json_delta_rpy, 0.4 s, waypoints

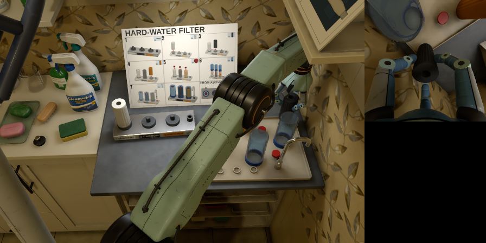R 638 -220 115, 0 0 -100, 71 71 0, 40, tips 0 -28 146, 25 14 146, -24 14 146. Base. Camera -166 -179 910, 58 27 -77, 37 -93 -4

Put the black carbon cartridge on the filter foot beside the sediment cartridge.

{"arm": {"position": {"x": -7.1, "y": 148.8, "z": 45.5}, "rotation": {"roll": 0.2, "pitch": -0.2, "yaw": -6.5}, "grip": 0.18, "thumb": {"thumb_x": 0.0, "thumb_y": 21.0, "thumb_z": -9.1}, "index": {"index_x": -25.8, "index_y": -14.4, "index_z": -14.3}, "middle": {"middle_x": 25.3, "middle_y": -14.7, "middle_z": -14.1}}, "base": {"forward": -0.1, "left": 0.0, "turn_left": 0.0}}
